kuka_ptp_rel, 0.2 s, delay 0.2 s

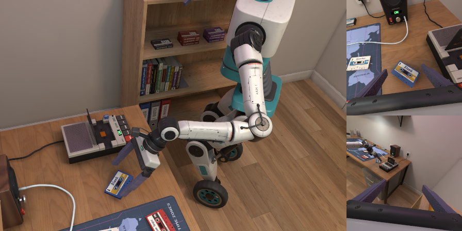R joints 84 55 -61 126 -84 51 -1, 431 -16 365, 34 81 -48, 94 -32 11, 128. L joints -48 50 56 96 -125 59 15, 288 743 48, 44 39 -81, 65 -76 -1, 120. Torso joints 311. Camera 2 1323 1014, 17 -69 -70, -92 -36 13

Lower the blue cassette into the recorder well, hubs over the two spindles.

L: PTP_REL {A1 -0.37, A2 0.84, A3 1.32, A4 -4.18, A5 8.17, A6 0.35, A7 -13.13}
